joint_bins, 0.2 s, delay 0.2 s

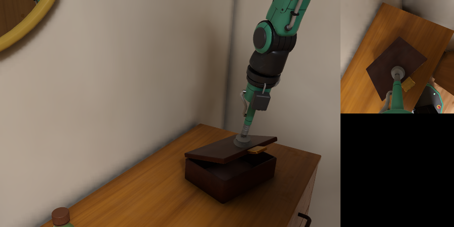R joints -9 64 15 76 0 11 -158, 598 90 914, 26 4 -97, -21 -97 -10, 40. Torso joints 939. Camera -66 405 1263, 91 -18 -36, -19 -98 2

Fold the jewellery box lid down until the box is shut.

128 135 128 122 128 127 128 255 128
